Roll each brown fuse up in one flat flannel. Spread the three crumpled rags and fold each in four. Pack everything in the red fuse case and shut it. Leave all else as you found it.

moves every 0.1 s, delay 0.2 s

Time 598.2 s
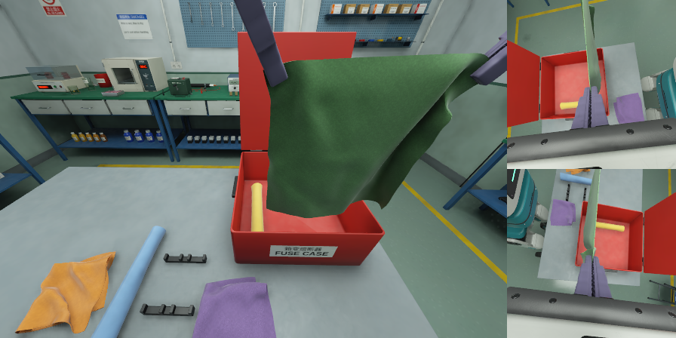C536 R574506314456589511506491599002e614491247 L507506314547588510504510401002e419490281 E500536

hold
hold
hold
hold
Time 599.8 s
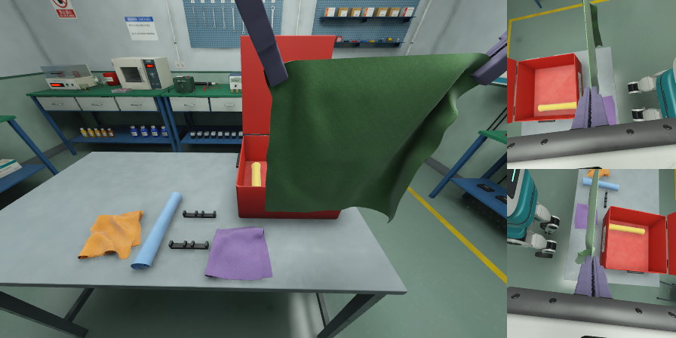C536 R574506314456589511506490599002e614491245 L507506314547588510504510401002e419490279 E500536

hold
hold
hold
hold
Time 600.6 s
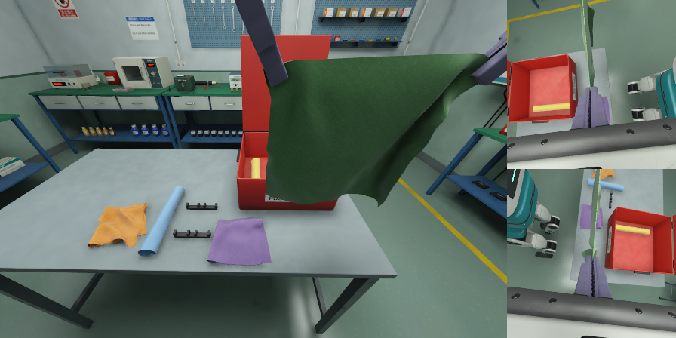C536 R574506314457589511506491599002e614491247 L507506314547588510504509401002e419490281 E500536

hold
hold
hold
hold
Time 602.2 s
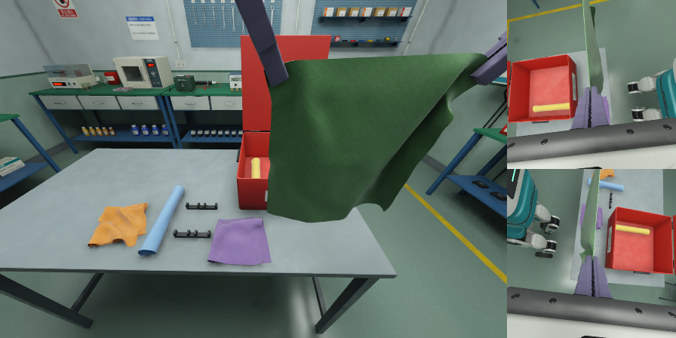C536 R574506314456589511506491599002e614491247 L507506314547588510504509401002e419490281 E500536

hold
hold
hold
hold
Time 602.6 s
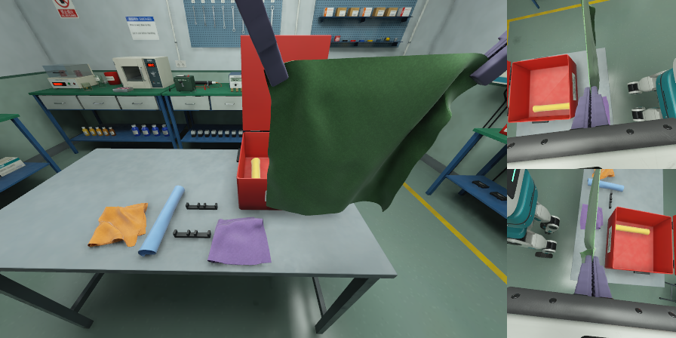C536 R574506314456589511506491599002e614491247 L507506314547588510504509401002e419490281 E500536

hold
hold
hold
hold
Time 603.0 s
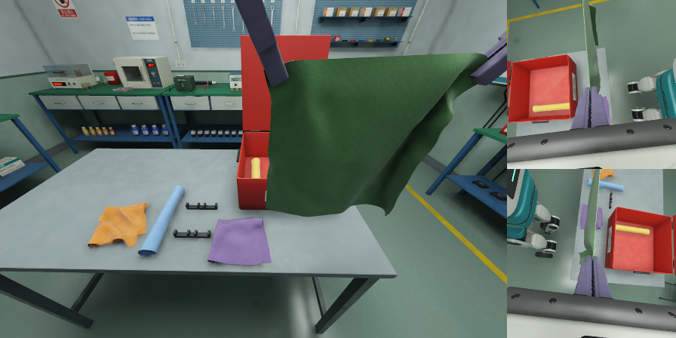C536 R574506314456589511506491599002e614491247 L507506314547588510504509401002e419490281 E500536

hold
hold
hold
hold
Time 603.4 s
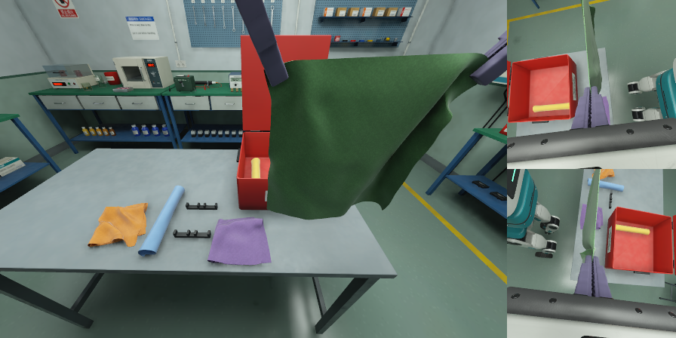C536 R574506314456589511506491599002e614491247 L507506314547588510504509401002e419490281 E500536

hold
hold
hold
hold
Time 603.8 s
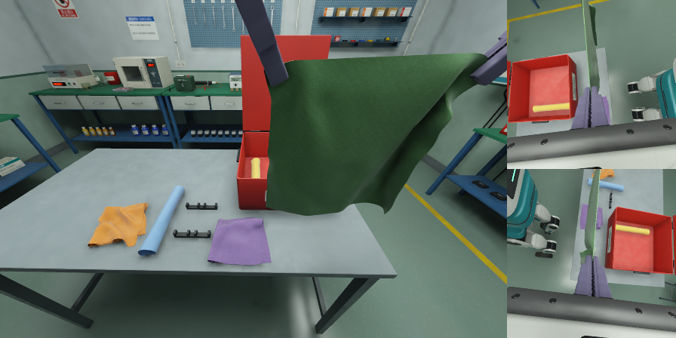C536 R574506314456589511506491599002e614491247 L507506314547588510504509401002e419490281 E500536

hold
hold
hold
hold
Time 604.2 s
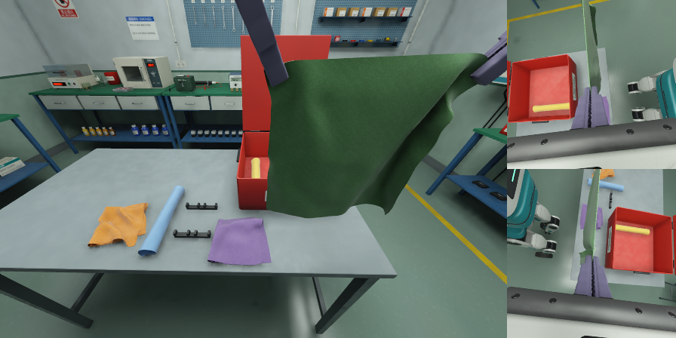C536 R574506314456589511506491599002e614491247 L507506314547588510504509401002e419490281 E500536

hold
hold
hold
hold
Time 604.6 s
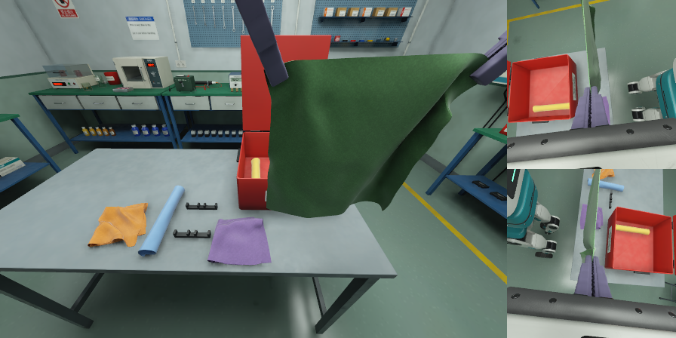C536 R574506314456589511506491599002e614491247 L507506314547588510504509401002e419490281 E500536

hold
hold
hold
hold
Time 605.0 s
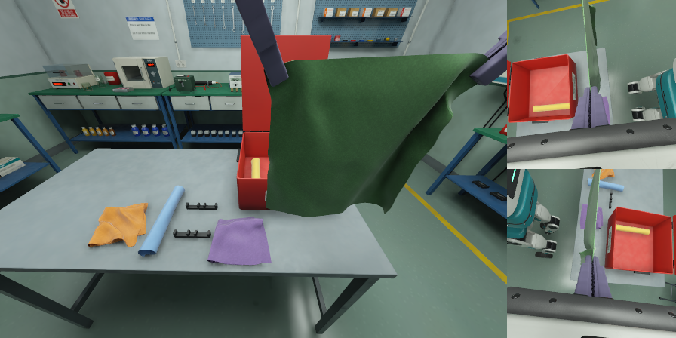C536 R574506314456589511506491599002e614491247 L507506314547588510504509401002e419490281 E500536

hold
R502505500500500498500 L501505500
R505511499500500497500 L503511499500500501500
R507515500500500496500 L505515500499501502500
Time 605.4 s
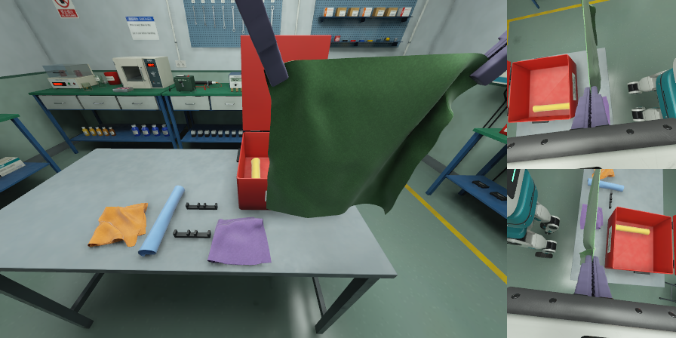C536 R575507314458590511506491599002e614491247 L507507314547588510504509401002e419490281 E500536

R507516500500500495500 L506516500499501502500
R507518500500500495500 L506518500499500502500
R507519499500500495500 L505519499499500502500
R509520499500500494500 L506520498499501502500
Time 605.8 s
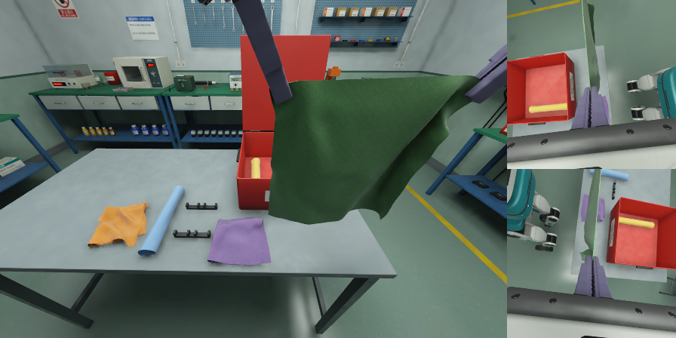C536 R577514313464593511505490599002e617493245 L510514314544589509503508400002e420492283 E500536

R509521499500500494500 L507521499499501502500
R509521499500500494500 L507522500499501502500
R509521499499500494500 L507522499499501502500
R509522500499500494500 L507522499499501502500
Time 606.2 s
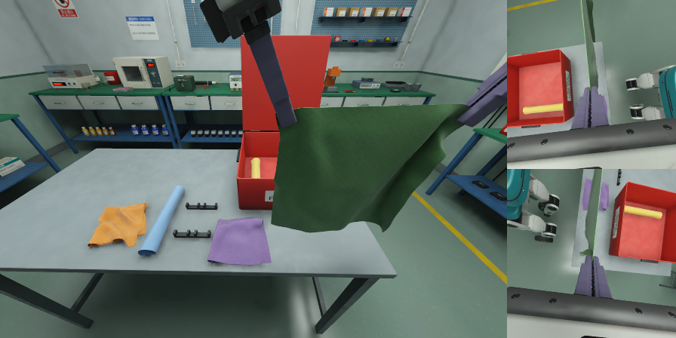C536 R581524313472595511504490599002e620497244 L512524314542591507501507400002e421495285 E500536

R509522500500500494500 L507521500499501503500
R509520499500500494500 L507521499
R508519499500500494500 L507520499500500502500
R507519499500500495500 L506519499499500502500
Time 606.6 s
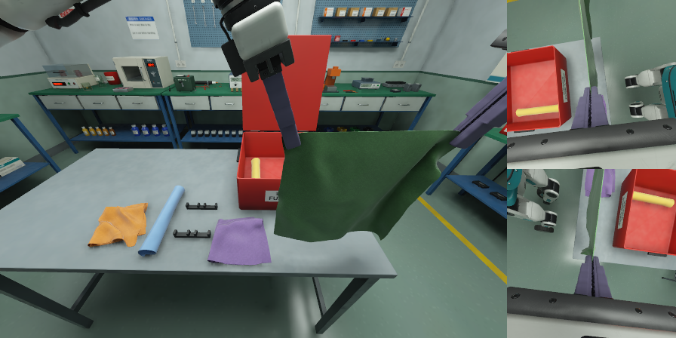C536 R585533313481598510503490599002e622500243 L516533313538592505500505400002e423498287 E500536

R507518499500500495500 L506518499499501502500
R507516500500500495500 L505516500
R506514500500500496500 L504514500499500501500
R505512499500500497500 L504512499499500502500
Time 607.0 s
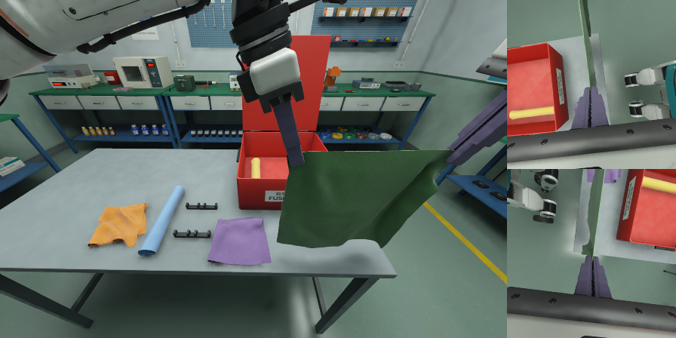C536 R588541313489599510502490599002e624503242 L518541313536593504499505400002e425500289 E500536

R504510499500500497500 L504510499
R502506500 L502505500
hold
hold
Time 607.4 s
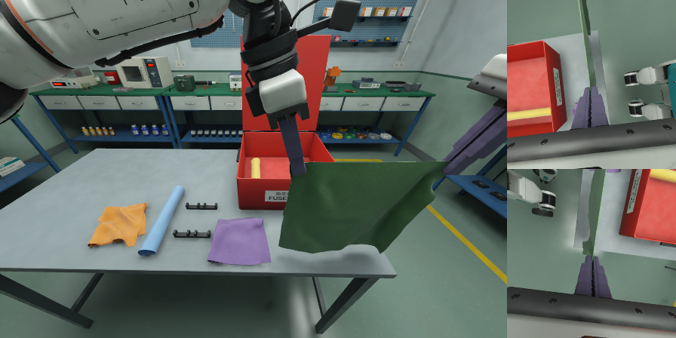C536 R590546312493599510501490599002e625505242 L520546313534594503499504400002e427502290 E500536

hold
hold
hold
hold
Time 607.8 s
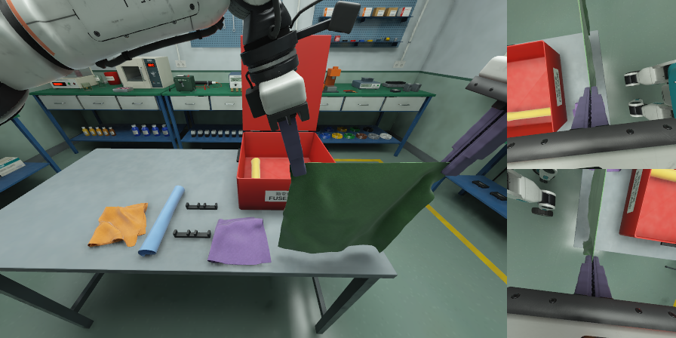C536 R590546312493599510501490599002e625505242 L520546313534594503499504400002e427502290 E500536

hold
R500504497 L500504497e498498499
R500509495e505510498 L500509495e496500499
R500512494e507515499 L500512494e496503501
R500513494 L500513494e496505502
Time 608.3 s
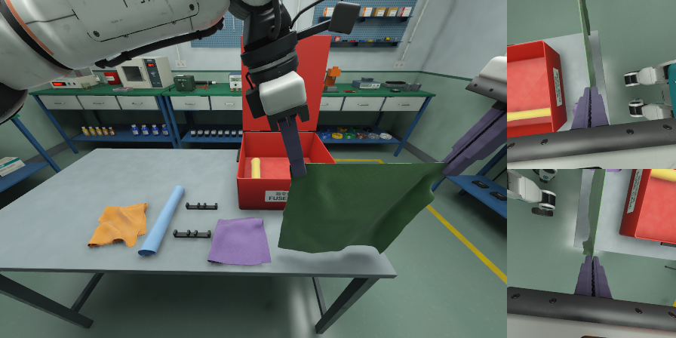C536 R590547312493599511501489599002e626507241 L520547312534594503499504400002e427501290 E500536

R500513495 L499513495e496505502
R500513496 L499513497e497505502
R500513503 L500513503e499505502
R501512510 L500513510
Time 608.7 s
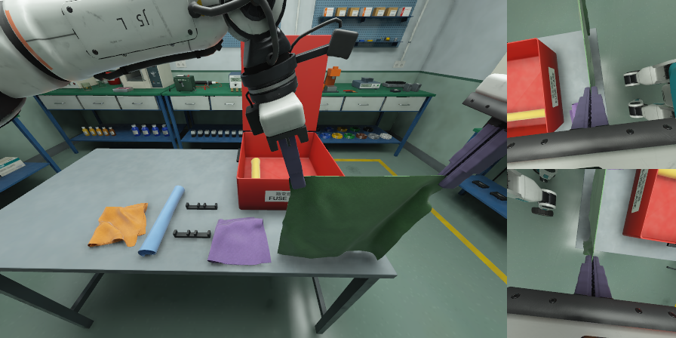C536 R590553309493599511501489599002e628511240 L520552310534594504499504400002e425504291 E500536

R501512517 L500512516
R500512520 L500512520
R500514521 L500515521
R500516520 L500517520
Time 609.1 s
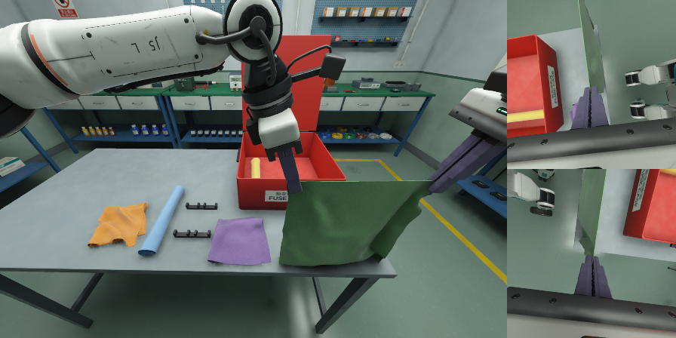C536 R590558314493599510501490600002e627511244 L520558315534594503499504400002e426507292 E500536

R500519520500500500500 L500518520
R500520521 L500519521
R500521521500500500500 L500521521
R500521520500500500500e493498513 L500522520501500500500
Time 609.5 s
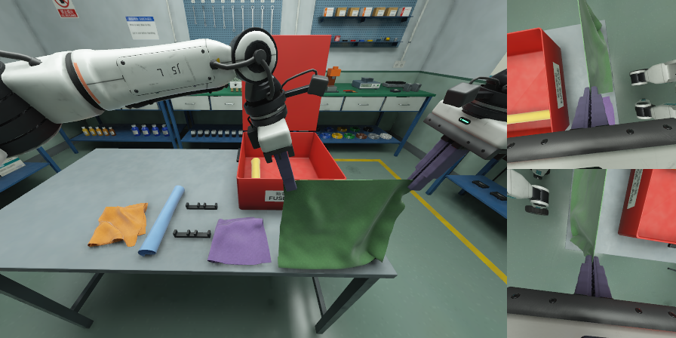C536 R590566324493599509501491600002e624511250 L520565324534594503499503400002e428512295 E500536

R501520518500500500500 L500520518
R500518516 L500519516502500500500
R500518515 L500518515
R500518514502500500500e499511509 L500518513503500500500
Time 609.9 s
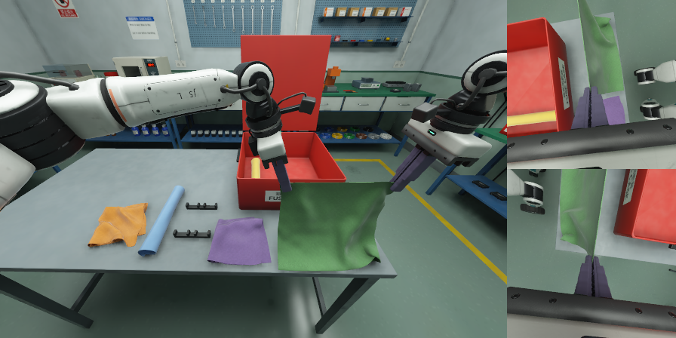C536 R590575332493599508501492600002e621511257 L520575333534594504499504400002e430518297 E500536

R500517513504500500500e502513505 L500517513504500500500
R501517512504500500500 L500517512504500500500
R500515511505500500500 L500515511504500499500
R500514510505500500500 L500514510504500499500
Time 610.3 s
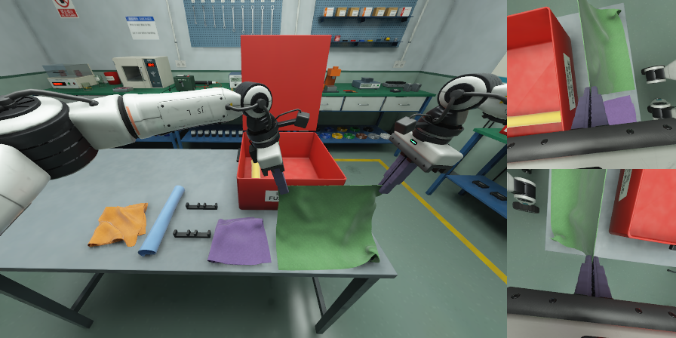C536 R590583338493599512501488599002e621515260 L520583339534594508499509400002e431522298 E500536

R500512508504500500500 L500512508504500500500
R500510506503501500500 L500510506503500501500
R500505503 L500505503502500500500
R500501501501500500500
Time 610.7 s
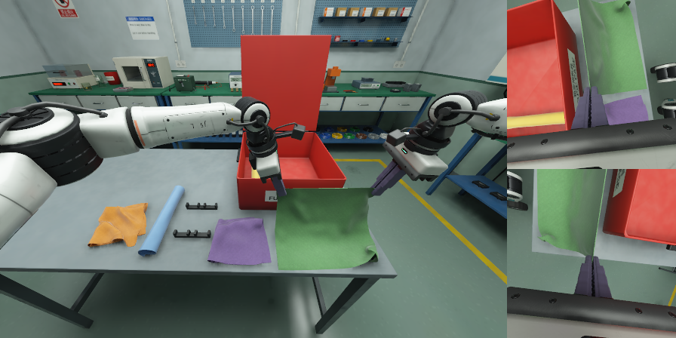C536 R590589342493598518501482598002e622517260 L520589343534593513499514401002e431524298 E500536

hold
L500500500
hold
hold
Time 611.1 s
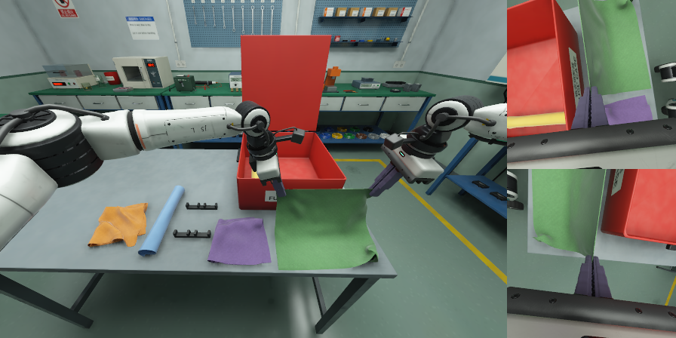C536 R590589343493598519501481598002e622517260 L520589343535593514499516401002e431524298 E500536

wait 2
R500490495500500499500 L500490495
R500479489500500498500 L500479490499500500500
R501472485499501497500 L499471486
R501470484499501497500 L500470484498500501500
R500468483499501497500 L500468483497500501500
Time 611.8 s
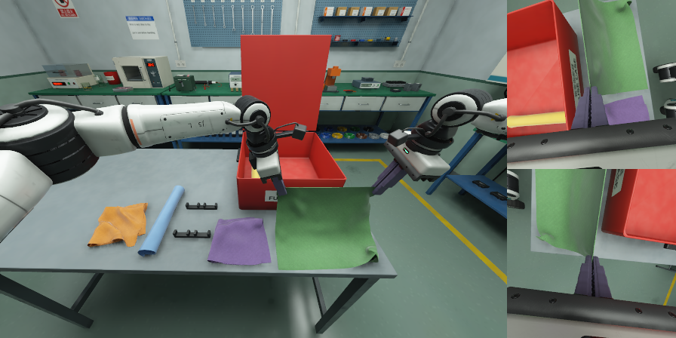C536 R590583339495598519501481598002e623515257 L520583340535593514499515401002e429520297 E500536

R500467482499501496500e500487491 L500466482
R500466481498500496500e499486491 L499467481498501500500
R500468481498500497500e500489491 L500468480
R500472480499501498500 L500472480
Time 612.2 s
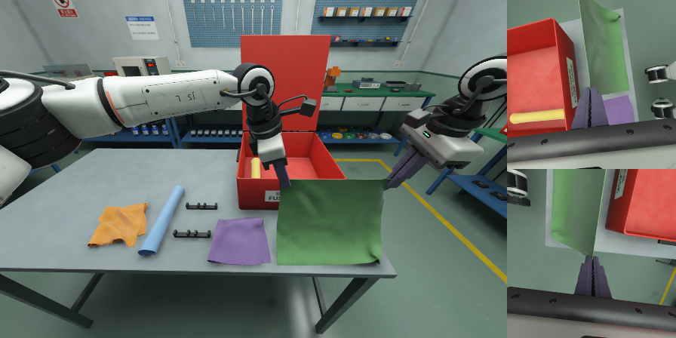C536 R590569332501598519501481598002e623511252 L520569333534593511499512401002e428513295 E500536

R500475479 L500475480499500500500
R500478478 L500478478e497484493
R500481478 L500480478
R500483476 L500483476
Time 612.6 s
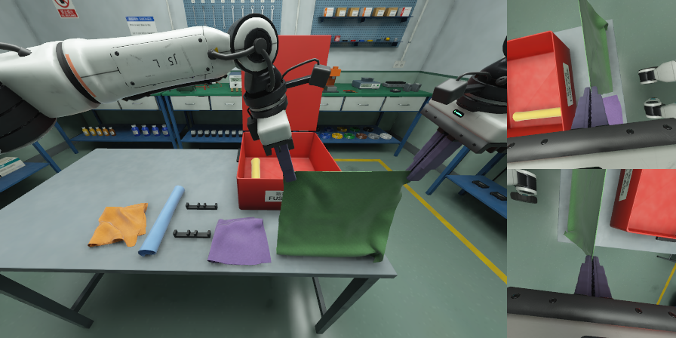C536 R590557323503598518501482598002e625509247 L520557324535593510499511401002e427506292 E500536

R500485475 L500485475
R500488475 L500488475
R500492475 L500492475
R500497475 L500497475
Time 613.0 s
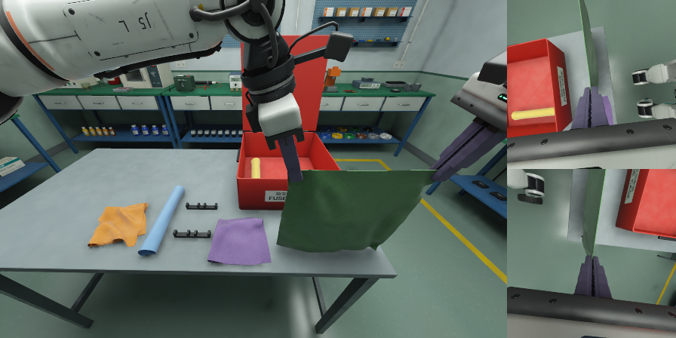C536 R590549312503598518501482598002e628510241 L520550313535593510499511401002e425501289 E500536

R499501475 L500500475
R499504475 L500503475
R500505476 L500505476
R500505480 L500506480
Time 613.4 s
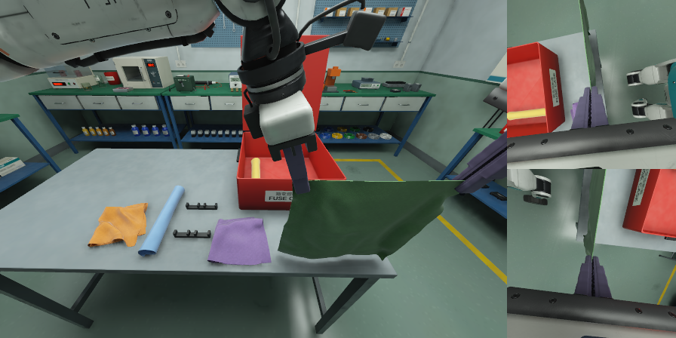C536 R590549301504598518501482598002e631516236 L520549302535593510499511401002e423498288 E500536

R500507485 L500506485
R500510490 L500509490
R500513494 L500514494
R500518496 L500519496e498503501
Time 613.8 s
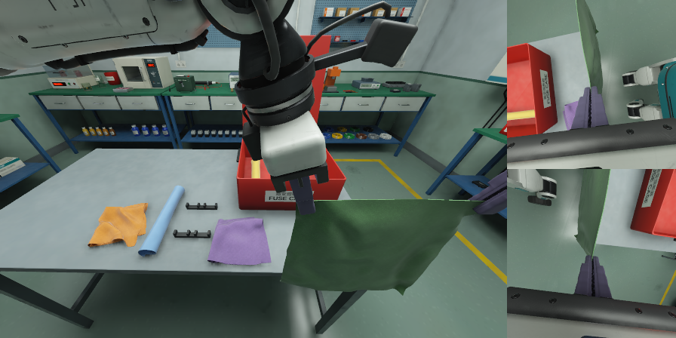C536 R590551293504598518501482598002e633521232 L520551294535593510499511401002e422498287 E500536

R500522497 L500521497
R500522497 L500521497
R500520498 L499521497
R500516498 L499516498
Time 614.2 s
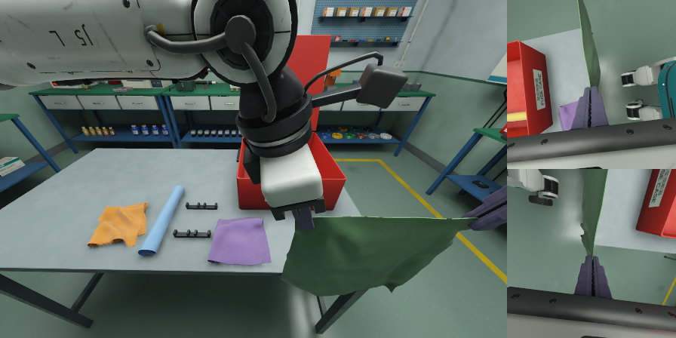C536 R590560291504598517501483598002e634526229 L520560292534593509499510401002e421500288 E500536

R500511499 L500510499
L500505500
R500501500 L500502500
hold
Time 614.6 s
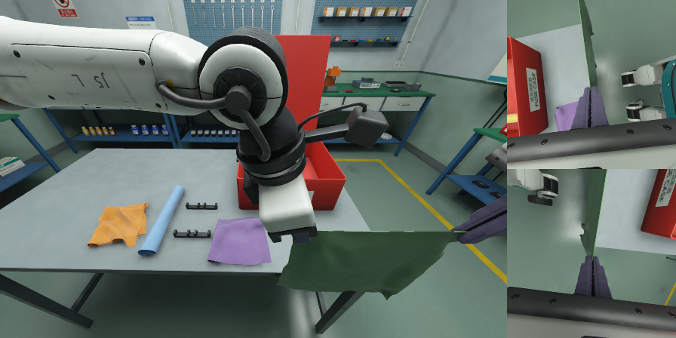C536 R590566290503598517501483598002e634529228 L520566291534593509499510401002e421502289 E500536

hold
hold
hold
hold
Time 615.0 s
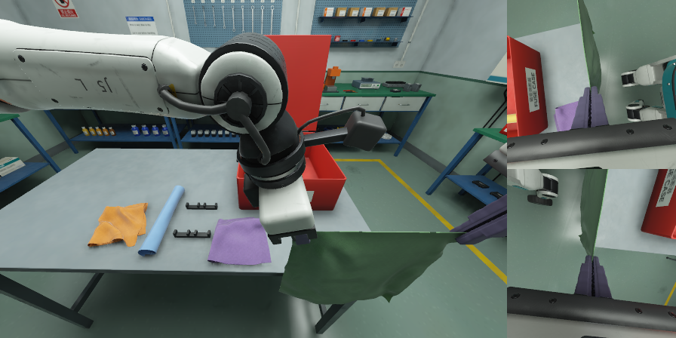C536 R590566290503598517501483598002e634529228 L519566291534593509499510401002e421502289 E500536

hold
hold
hold
hold
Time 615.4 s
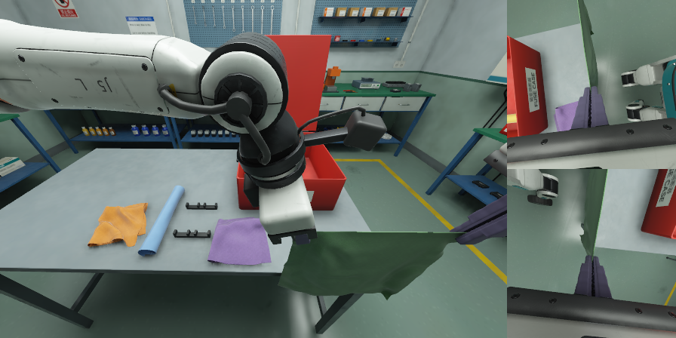C536 R590566290503598517501483598002e634529228 L520566291534593509499510401002e421502289 E500536

hold
hold
hold
hold
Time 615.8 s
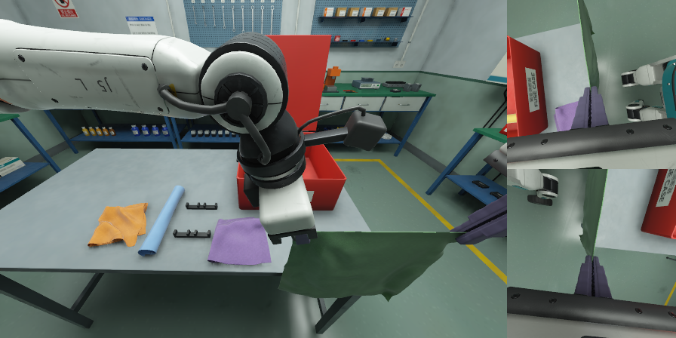C536 R590566290503598517501483598002e634529228 L520566291534593509499510401002e421502289 E500536

hold
R500500508 L500500508
R500501516e497486507 L500501516
R500502521e497485509 L500502521
